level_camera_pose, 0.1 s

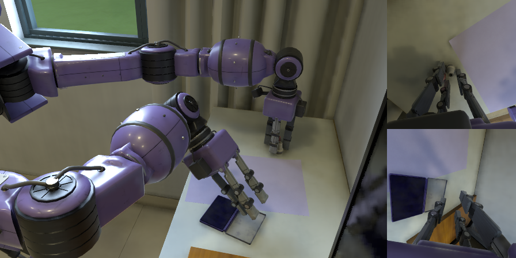R 120 539 530, 61 71 -36, 61 -71 -36, 30. L 241 580 810, 0 100 0, -47 0 -88, 23. Camera 608, 0 55 84, 100 0 0
R530635383561571464561429464030 L560645452500600500453500412023

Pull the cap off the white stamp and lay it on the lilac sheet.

R530632383 L560644452500600500453500412017
